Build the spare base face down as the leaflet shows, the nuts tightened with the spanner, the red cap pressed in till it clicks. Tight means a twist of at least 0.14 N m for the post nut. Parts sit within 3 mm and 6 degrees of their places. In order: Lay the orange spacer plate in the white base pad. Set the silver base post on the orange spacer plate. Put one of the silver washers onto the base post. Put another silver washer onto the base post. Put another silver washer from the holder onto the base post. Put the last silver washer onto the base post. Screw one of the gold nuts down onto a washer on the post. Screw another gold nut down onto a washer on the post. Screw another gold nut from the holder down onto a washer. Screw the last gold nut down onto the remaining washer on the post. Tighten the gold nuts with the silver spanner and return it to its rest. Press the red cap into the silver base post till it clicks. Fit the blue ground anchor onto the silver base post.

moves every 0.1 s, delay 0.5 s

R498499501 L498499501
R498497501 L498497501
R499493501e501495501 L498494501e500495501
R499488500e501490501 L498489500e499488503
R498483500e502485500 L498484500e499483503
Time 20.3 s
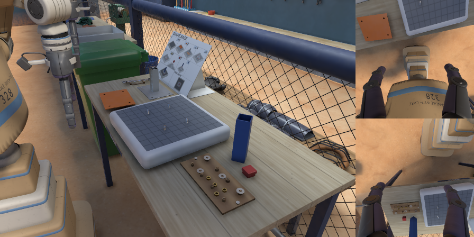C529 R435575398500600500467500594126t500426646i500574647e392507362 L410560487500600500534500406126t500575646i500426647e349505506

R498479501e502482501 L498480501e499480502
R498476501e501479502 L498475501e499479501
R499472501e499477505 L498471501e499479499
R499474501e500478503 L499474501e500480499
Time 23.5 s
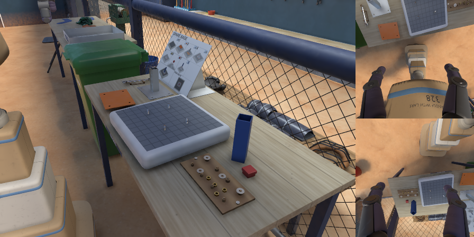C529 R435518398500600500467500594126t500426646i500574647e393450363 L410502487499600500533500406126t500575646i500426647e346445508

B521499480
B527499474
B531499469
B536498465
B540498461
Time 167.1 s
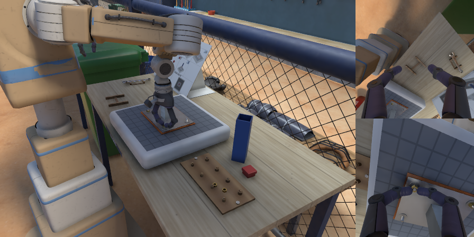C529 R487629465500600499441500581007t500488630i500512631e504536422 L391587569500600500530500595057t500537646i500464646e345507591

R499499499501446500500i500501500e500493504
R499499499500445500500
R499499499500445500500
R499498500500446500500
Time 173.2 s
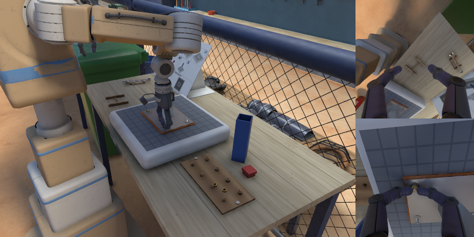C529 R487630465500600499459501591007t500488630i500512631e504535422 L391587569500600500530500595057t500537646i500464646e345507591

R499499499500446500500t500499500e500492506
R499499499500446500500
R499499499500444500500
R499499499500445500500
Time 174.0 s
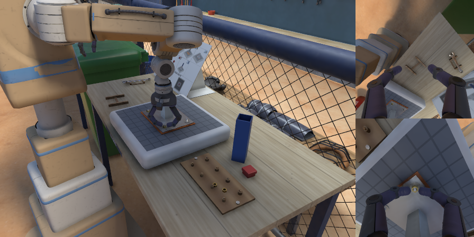C529 R487630465500600500400500505014t500484630i500515631e504532423 L391587569500600500530500595057t500537646i500464646e345507591

R500499499501493500500t500502498i500495497
R500500499501521500500t500502497i500495496
R500499499500544500500t500504497i500493496
R500499499500553500500e500505499
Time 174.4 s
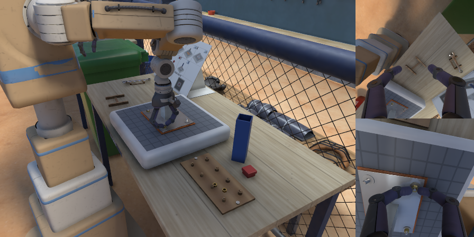C529 R487629465500600500434500425008t500488631i500512632e504528425 L391587569500600500530500595057t500537646i500464646e345507591

R500499499500554500500t500505498i500492496
R500499499500556500500t500505497
R500499499500555500500i500491495
R500499499500555500500
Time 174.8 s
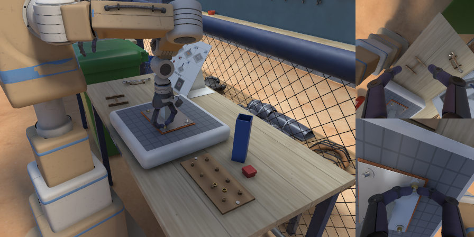C529 R487630465500600500418500443007t500487630i500511631e504530424 L391587569500600500530500595057t500537646i500464646e345507591

R500499499500555500500e499505501
R500499499500556500500
R499499499500552500500t500504498i500493497
R499499499500531500500t500501499i500498499
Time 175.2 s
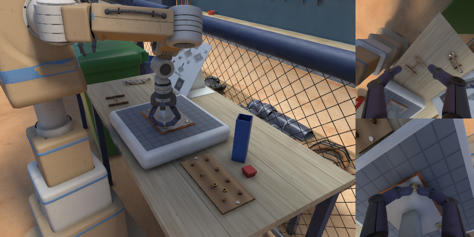C529 R487630465500600500401500511007t500488630i500512631e504532423 L391587569500600500530500595057t500537646i500464646e345507591

R499499499500506500500t500499500i500501500
R499499499500478500500t500497500i500504500
R499499499500456500500t500496500
R499499499500447500500t500497500e500493505
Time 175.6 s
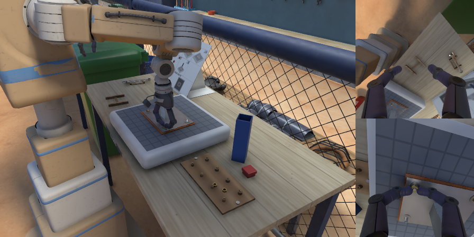C529 R487630465500600500449500586007t500488630i500512631e504535422 L391587569500600500530500595057t500537646i500464646e345507591

R500499499500446500500t500499500
R500499499500446500500
R499499499500445500500e500493505
R499498499500444500500
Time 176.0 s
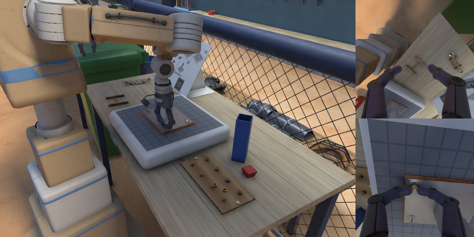C529 R487630465500600499436500577011t500486630i500513631e504535422 L391587569500600500530500595057t500537646i500464646e345507591

R499498499500445500500t500506500i500495500
R499499499500446500500
R500499499500449500500i500494500e500491504
R499499499500469500500t500500499i500498499
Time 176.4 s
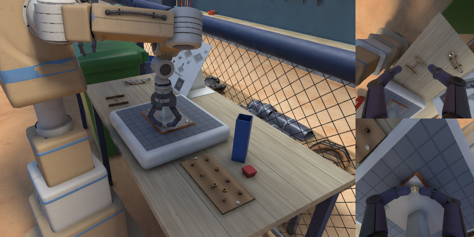C529 R487630465500600500400500506015t500484630i500515631e504533423 L391587569500600500530500595057t500537646i500464646e345507591

R499499499500493500500t500501498i500496497
R499499499500521500500t500502497i500495496
R500499499501543500500t500504498i500494497
R500499499501553500500
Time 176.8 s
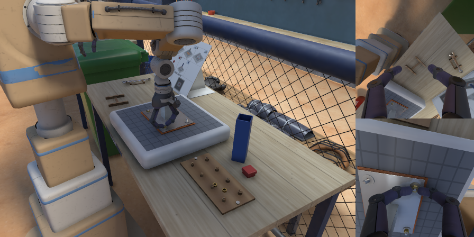C529 R487630465501600500427500431008t500488631i500513631e504530424 L391587569500600500530500595057t500537646i500464646e345507591

R500499499500554500500i500493496
R500499499500555500500t500505497i500492496e499506501
R499499499500556500500i500491495
R500499499500555500500
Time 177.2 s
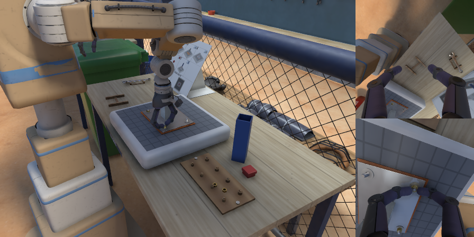C529 R487630465500600500424500435008t500487630i500511631e504529425 L391587569500600500530500595057t500537646i500464646e345507591

R500499499500555500500
R500499499500556500500e499506500
R500499499500551500500t500504498i500493497
R500499499500531500500t500501499i500498499
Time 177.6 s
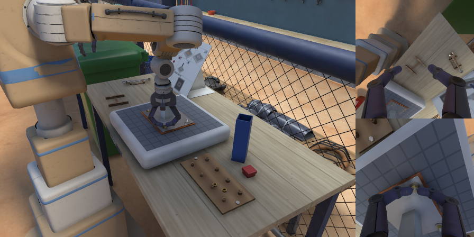C529 R487630465500600500401500511007t500488630i500512631e504532423 L391587569500600500530500595057t500537646i500464646e345507591

R500499499500507500500t500499500i500501500
R499499499500478500500t500497500i500503500
R499499499500456500500t500496500i500503500
R499499499500447500500i500503500e501491503
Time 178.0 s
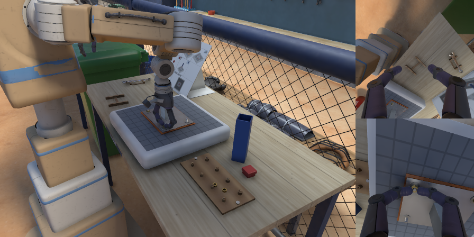C529 R487630465500600499441500581007t500488630i500512631e504535422 L391587569500600500530500595057t500537646i500464646e345507591

R499498499500445500500t500499500
R499498499500445500500
R499499499500445500500
R499499499500445500500
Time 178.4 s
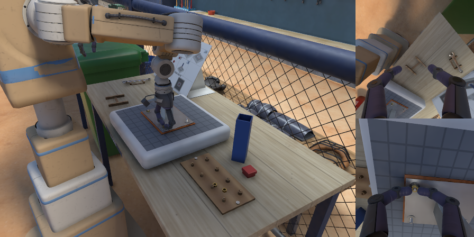C529 R487630465500600499436501577010t500486630i500513631e504536422 L391587569500600500530500595057t500537646i500464646e345507591

R500499499500445500500t500506500i500495500e500490505
R500499499500445500500
R499498499500449500500i500495500
R499499499500469500500t500500499i500498499
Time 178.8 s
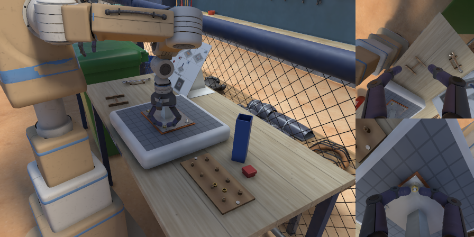C529 R487630465500600500400500496015t500484630i500515631e504532423 L391587569500600500530500595057t500537646i500464646e345507591

R499499499500493500500t500502498i500496497
R499499499500522500500t500503497i500493496
R499499499500544500500t500505497i500493496
R500499499500552500500t500506497i500492496
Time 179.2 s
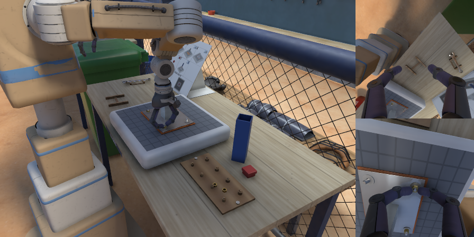C529 R487630465501600500434500425008t500488631i500512631e504528425 L391587569500600500530500595057t500537646i500464646e345507591

R500499499500555500500e500505498
R499499499500555500500
R499499499500555500500
R499499499500554500500
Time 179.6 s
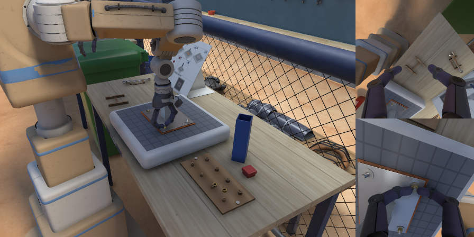C529 R487630465500600500424500435007t500488630i500512631e504529425 L391587569500600500530500595057t500537646i500464646e345507591

R499499499500554500500
R499499499500556500500e500505498
R500499499500551499500
R500499499500532499500
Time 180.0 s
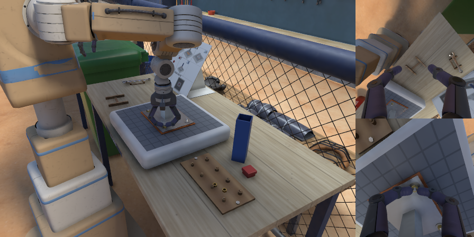C529 R487630465500600499401500512007t500488630i500512631e504532424 L391587569500600500530500595057t500537646i500464646e345507591

R499499499501511500500
hold
hold
hold
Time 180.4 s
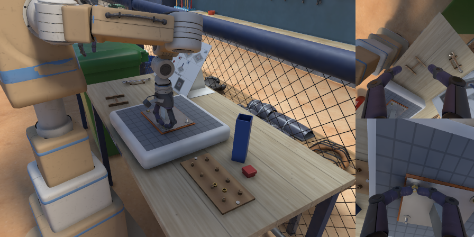C529 R487630465500600499441500581007t500488630i500512631e504535422 L391587569500600500530500595057t500537646i500464646e345507591

hold
hold
hold
hold
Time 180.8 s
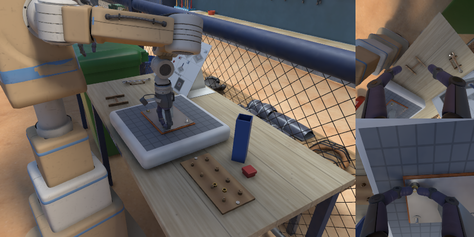C529 R487630465500600500457500590007t500488630i500512631e504536421 L391587569500600500530500595057t500537646i500464646e345507591

R499499499500499500500t500503498i500496498
R499499499500495500500t500499500i500499500
R499499499500476500500t500498500i500502500
R499499499500456500500t500496500i500504500
R499499499500448500500e500492506
R499499499500445500500
R499499499500445500500i500501500
R500499499500445500500
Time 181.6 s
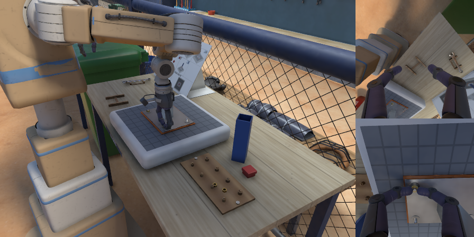C529 R487630465500600500443500582008t500487630i500512631e504536421 L391587569500600500530500595057t500537646i500464646e345507591

R500499499500446500500
R500498499501446500500t500506500i500495500e500490504
R499498499501445500500
R499499499500449499500i500495500
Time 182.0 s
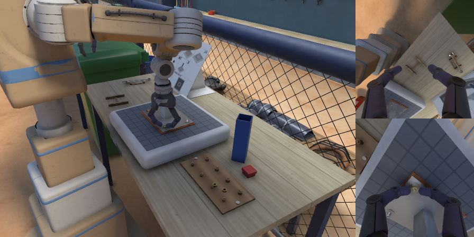C529 R487630465500600499403500526015t500484630i500515631e504533423 L391587569500600500530500595057t500537646i500464646e345507591

R498499499500469500500t500499499
R499499499500493500500t500501498i500497498
R499499499500522500500t500503497i500495496
R500499499500543500500
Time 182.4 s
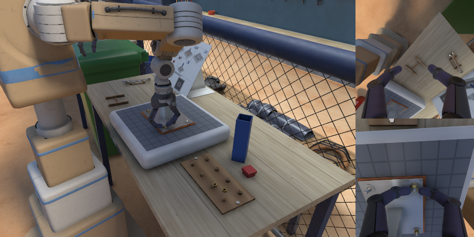C529 R487630465500600500416500446011t500486630i500514631e504530424 L391587569500600500530500595057t500537646i500464646e345507591

R500499499500553500500t500505497i500493496
R500499499500555500500t500506497e500506498
R499499499500555500500i500492496
R499499499500555500500
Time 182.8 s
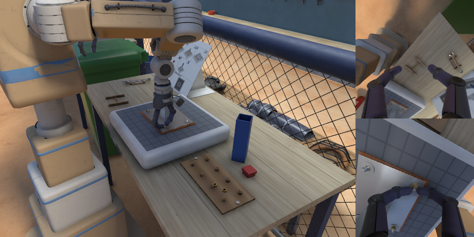C529 R487630465500600500436500423008t500487630i500511631e504529425 L391587569500600500530500595057t500537646i500464646e345507591

R499499499500555500500
R499499498500555500500e500504498
R499499498500555500500
R499499498500550500500t500504498i500494497
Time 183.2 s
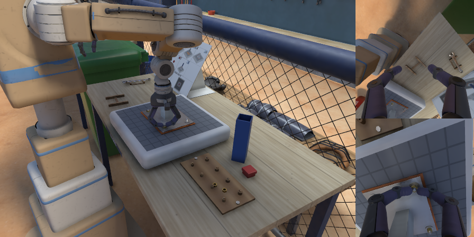C529 R487630465500600500400500501007t500487630i500511630e504532423 L391587569500600500530500595057t500537646i500464646e345507591

R499499498500532500500t500501499i500498499
R499499498500508500500t500499500i500501500
R499499498500478500500t500496500i500503500
R499499499500456500500i500503500
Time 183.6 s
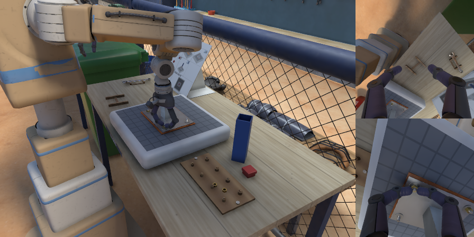C529 R487630465500600500426500567007t500488630i500511631e504534422 L391587569500600500530500595057t500537646i500464646e345507591

R499499500500446500500e500492506
R500499500500446500500
R500499499500445500500i500501500
R500498499500446500500
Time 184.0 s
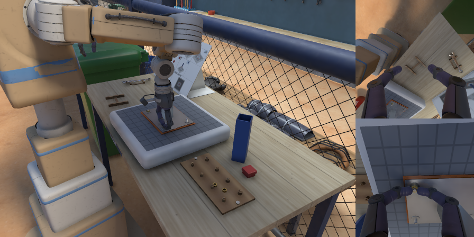C529 R487630465500600500451500587008t500487630i500512631e504536422 L391587569500600500530500595057t500537646i500464646e345507591

R499498499500445500500
R499499499500445500500t500506500i500495500e500492505
R499499499500445500500
R499499499500450500500i500495500
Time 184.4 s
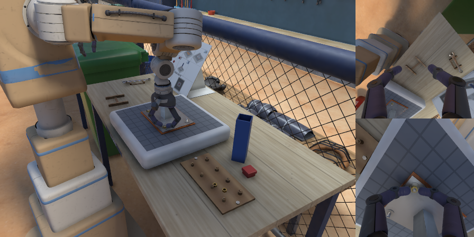C529 R487630465500600499404500526014t500484630i500515631e504533423 L391587569500600500530500595057t500537646i500464646e345507591

R499499499500468500500t500500499i500499499
R499499499500493500500t500501498i500496497
R499499499501521500500t500502497i500495496
R500499499501543500500t500503498i500495497e500504498
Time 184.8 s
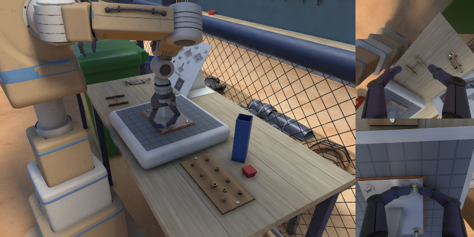C529 R487630465500600500415500447010t500486630i500513631e504531424 L391587569500600500530500595057t500537646i500464646e345507591

R500499499500553500500t500504498i500494497
R500499499500555500500t500505498i500493497
R500499499500555500500t500505497i500492496
R499499499500556500500t500505497
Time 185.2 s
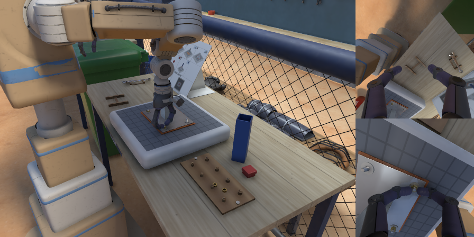C529 R487630465500600500431500428008t500487630i500511630e504530424 L391587569500600500530500595057t500537646i500464646e345507591

R499499499500554500500e500504498
R499499498500555500500
R499499498500555500500
R499499498500551500500t500504498i500494497
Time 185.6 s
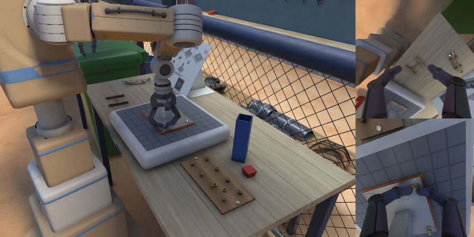C529 R487630465500600500400500491007t500487630i500511630e504532424 L391587569500600500530500595057t500537646i500464646e345507591

R499499498500531500500t500501499i500498499
R499499498500506500500t500499500i500501500
R499499498500478500500t500496500i500503500
R499499499500456500500i500503500e501492503
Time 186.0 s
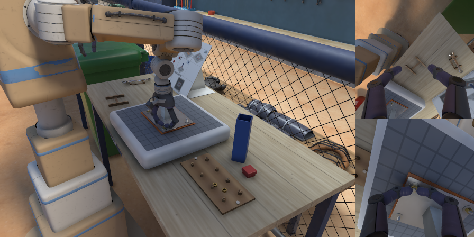C529 R487630466500600500426500568007t500487630i500511630e504534422 L391587569500600500530500595057t500537646i500464646e345507591

R499499499500447500500t500498500
R500498500500446500500i500502500
R500498500500445500500
R500499499500446500500e500492505
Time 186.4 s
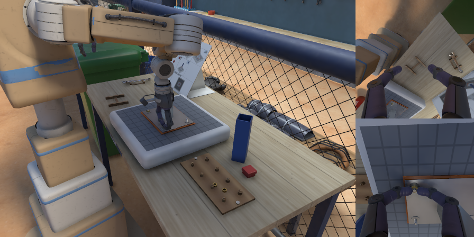C529 R487630465500600499450500587008t500487630i500512631e504536422 L391587569500600500530500595057t500537646i500464646e345507591

R499499499500446500500
R499499499500445500500t500505500i500495500
R499499499500446500500
R499498499500449500500t500505500i500495500
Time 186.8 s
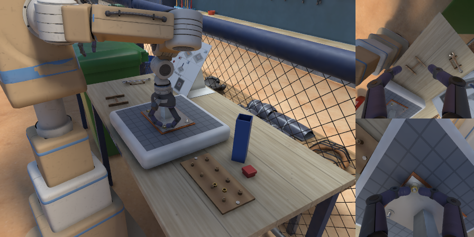C529 R487630465500600500403500526014t500484630i500515631e504534423 L391587569500600500530500595057t500537646i500464646e345507591

R498498499500469500500t500499500i500499500
R499499499500493500500t500501498i500497497
R499499499500521500500t500503497i500494496e500499501
R500499499500543500500t500506497i500491495
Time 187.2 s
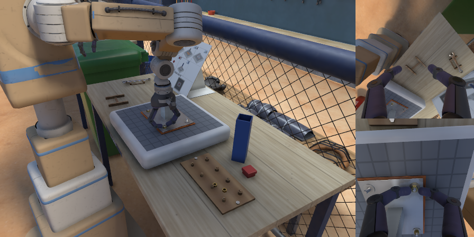C529 R487630465500600500415500447010t500486630i500513631e504531424 L391587569500600500530500595057t500537646i500464646e345507591

R500499499500554500500i500492496
R500499499500555500500
R500499499500554500500
R499499498500555500500e500506497
